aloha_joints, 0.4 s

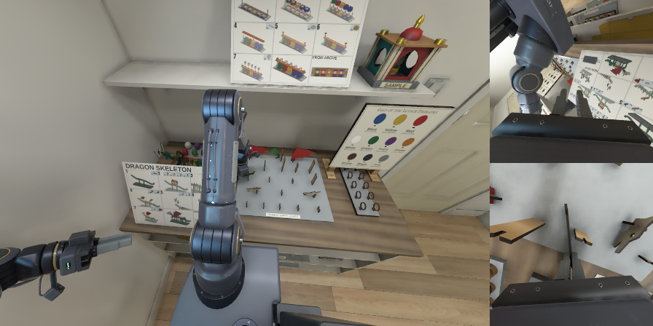R joints 91 27 -5 103 12 32 -132, 44 -597 39, 5 3 -100, -47 88 0, 3. L joints -25 64 15 70 31 85 100, 330 -193 253, -78 -45 -42, 62 -57 -54, 18. Torso joints 531. Base. Head -86 49. Camera -23 -80 761, 5 -65 -76, -100 -7 0
[-0.438, 1.110, 0.257, 1.218, 0.534, 1.487, 1.745, 0.16, 1.580, 0.467, -0.083, 1.806, 0.215, 0.561, -2.311, 0.03, 0.531, 0.000, 0.000, 0.000, -1.499, 0.864]

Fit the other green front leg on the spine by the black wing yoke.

[-0.445, 1.069, 0.253, 1.229, 0.534, 1.448, 1.745, 0.16, 1.552, 0.404, -0.114, 1.809, 0.199, 0.610, -2.246, 0.00, 0.531, 0.000, 0.000, 0.000, -1.497, 0.863]
